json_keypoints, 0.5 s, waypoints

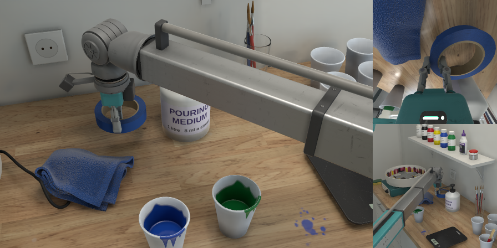R 93 1050 990, 0 0 -100, 86 51 0, 15. Camera -428 548 1584, 64 41 -65, 53 -85 -1
{"arm": {"points": [93.1, 1049.3, 1109.8, 77.9, 1040.8, 989.8, 108.3, 1058.6, 989.9]}}

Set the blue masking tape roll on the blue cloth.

{"arm": {"points": [93.2, 1048.8, 1141.5, 84.4, 1044.2, 1021.4, 102.0, 1054.4, 1021.5]}}
